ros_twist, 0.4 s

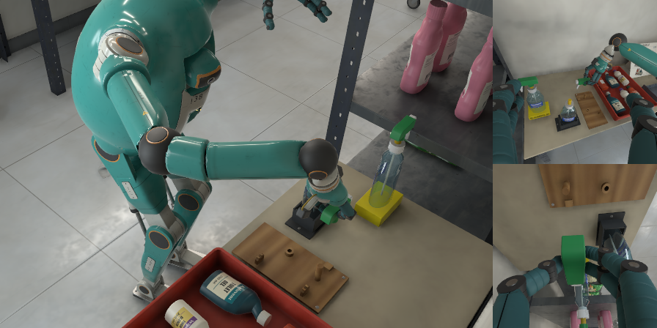R 615 -305 215, 15 41 -90, -94 33 -1, 19, tips 0 -19 144, 12 17 147, -12 17 147. L 406 -46 494, 71 -56 -42, -60 -80 5, 126, tips 0 75 145, 12 -74 147, -12 -74 147. Base. Camera 723 -1152 1090, -26 69 -68, 92 40 6

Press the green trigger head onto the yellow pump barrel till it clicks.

right_twist: {linear: {x: -0.055, y: 0.185, z: 0.158}, angular: {x: 0.02, y: 0.02, z: -0.20}}
right_gripper: {position: 0.004}
right_thumb: {thumb_x: 0.000, thumb_y: 0.000, thumb_z: 0.000}
right_index: {index_x: 0.000, index_y: 0.000, index_z: 0.000}
right_middle: {middle_x: 0.000, middle_y: 0.000, middle_z: 0.000}
left_twist: {linear: {x: 0.000, y: 0.000, z: 0.000}, angular: {x: 0.00, y: 0.00, z: 0.00}}
left_gripper: {position: 0.126}
left_thumb: {thumb_x: 0.000, thumb_y: 0.000, thumb_z: 0.000}
left_index: {index_x: 0.000, index_y: 0.000, index_z: 0.000}
left_middle: {middle_x: 0.000, middle_y: 0.000, middle_z: 0.000}
cmd_vel: {linear: {x: 0.000, y: 0.000}, angular: {z: 0.000}}
